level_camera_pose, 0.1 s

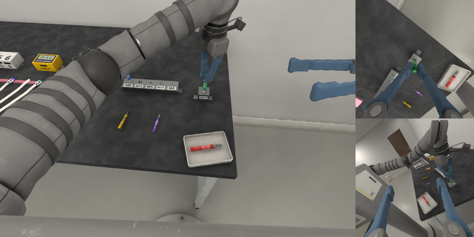R 260 270 288, -97 19 12, 18 35 92, 124. L 98 451 482, 0 100 0, 34 0 -94, 11. Camera 565, 0 83 56, 100 0 0
R565568322403519512518535592124 L525613371500600500534500406011

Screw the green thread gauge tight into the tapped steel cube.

L525613371500600500503500400000
